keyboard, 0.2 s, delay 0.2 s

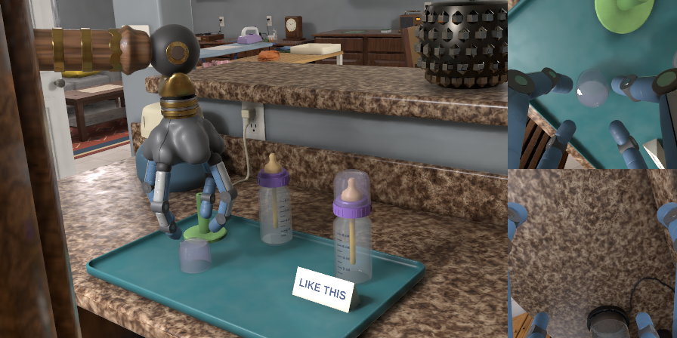R 571 204 723, 0 100 0, 93 0 -37, 195, tips 0 -110 179, 109 0 179, 0 109 179, -109 0 179. L -129 374 967, 1 100 1, 47 -1 88, 72, tips 0 46 179, 46 0 179, 0 -46 179, -46 0 178. Camera 468, -2 29 96, 100 6 0

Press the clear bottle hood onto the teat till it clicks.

L> f10
